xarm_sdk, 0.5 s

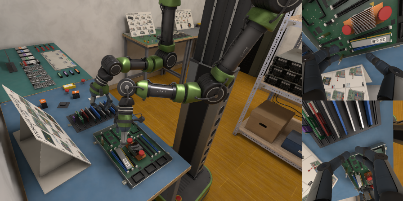R 439 -272 121, -6 1 -100, -94 34 6, 11, tips 0 -15 146, 12 14 147, -12 14 147. L 486 -60 98, 5 -17 -98, 54 83 -12, 62, tips 0 40 140, 12 -39 141, -12 -39 141. Base. Camera 829 411 702, -61 -55 -57, -71 71 7
right.set_servo_cartesian([439.5, -271.8, 120.9, 176.6, -0.8, -110.2])
right.set_gripper_position(77)
right.move_thumb(0.0, -14.8, 145.6)
right.move_index(11.5, 13.9, 146.7)
right.move_middle(-11.5, 13.7, 146.7)
left.set_servo_cartesian([485.5, -59.9, 97.8, -173.0, 7.6, 147.8])
left.set_gripper_position(417)
left.move_thumb(0.0, 40.2, 140.0)
left.move_index(11.5, -38.7, 140.9)
left.move_middle(-11.5, -38.8, 140.9)
base.move(0.0, 0.0, 0.0)

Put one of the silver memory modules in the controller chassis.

right.set_servo_cartesian([438.8, -271.6, 120.9, 176.5, -0.8, -110.2])
right.set_gripper_position(75)
right.move_thumb(0.0, -14.7, 145.6)
right.move_index(11.5, 13.3, 147.0)
right.move_middle(-11.5, 13.8, 146.8)
left.set_servo_cartesian([494.6, -36.8, 88.9, -176.4, 4.8, 129.7])
left.set_gripper_position(270)
left.move_thumb(0.0, 26.8, 129.7)
left.move_index(11.5, -25.9, 130.9)
left.move_middle(-11.5, -25.9, 130.9)
base.move(-0.1, -0.1, 0.0)
